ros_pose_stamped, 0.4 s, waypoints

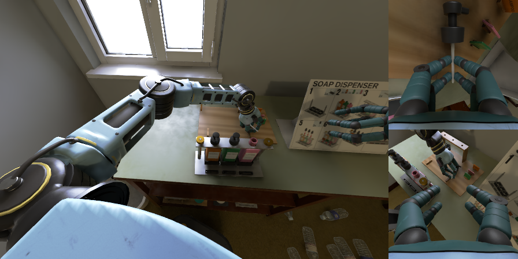R 541 -230 249, 30 70 -64, 91 -41 -2, 46, tips 19 -31 131, 19 31 131, -19 31 131, -19 -31 131. L 622 -39 48, 26 -42 -87, 70 -54 47, 0, tips 18 7 130, 19 -9 131, -19 -8 131, -19 7 131. Base. Camera 123 32 534, 57 28 -77, 44 -90 0
right_pose: {position: {x: 0.5406, y: -0.2304, z: 0.2494}, orientation: {x: -0.762, y: -0.491, z: -0.349, w: 0.236}}
right_gripper: {position: 0.0463}
right_thumb: {thumb_x: 0.0185, thumb_y: -0.0311, thumb_z: 0.1311}
right_index: {index_x: 0.0186, index_y: 0.0314, index_z: 0.1310}
right_middle: {middle_x: -0.0186, middle_y: 0.0315, middle_z: 0.1310}
right_ring: {ring_x: -0.0186, ring_y: -0.0310, ring_z: 0.1308}
left_pose: {position: {x: 0.6219, y: -0.0389, z: 0.0484}, orientation: {x: 0.876, y: 0.410, z: 0.030, w: 0.252}}
left_gripper: {position: 0.0000}
left_thumb: {thumb_x: 0.0182, thumb_y: 0.0068, thumb_z: 0.1302}
left_index: {index_x: 0.0186, index_y: -0.0085, index_z: 0.1308}
left_middle: {middle_x: -0.0186, middle_y: -0.0078, middle_z: 0.1308}
left_ring: {ring_x: -0.0186, ring_y: 0.0069, ring_z: 0.1309}
base: {forward: 0.0000, left: 0.0000, turn_left: 0.000}

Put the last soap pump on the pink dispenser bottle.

right_pose: {position: {x: 0.5402, y: -0.2303, z: 0.2497}, orientation: {x: -0.762, y: -0.492, z: -0.349, w: 0.236}}
right_gripper: {position: 0.0330}
right_thumb: {thumb_x: 0.0185, thumb_y: -0.0236, thumb_z: 0.1301}
right_index: {index_x: 0.0186, index_y: 0.0217, index_z: 0.1301}
right_middle: {middle_x: -0.0186, middle_y: 0.0218, middle_z: 0.1301}
right_ring: {ring_x: -0.0186, ring_y: -0.0219, ring_z: 0.1298}
left_pose: {position: {x: 0.5941, y: -0.0276, z: 0.0997}, orientation: {x: 0.934, y: 0.238, z: 0.082, w: 0.255}}
left_thumb: {thumb_x: 0.0182, thumb_y: -0.0045, thumb_z: 0.1254}
left_index: {index_x: 0.0186, index_y: 0.0102, index_z: 0.1215}
left_middle: {middle_x: -0.0186, middle_y: 0.0116, middle_z: 0.1207}
left_ring: {ring_x: -0.0186, ring_y: -0.0116, ring_z: 0.1209}
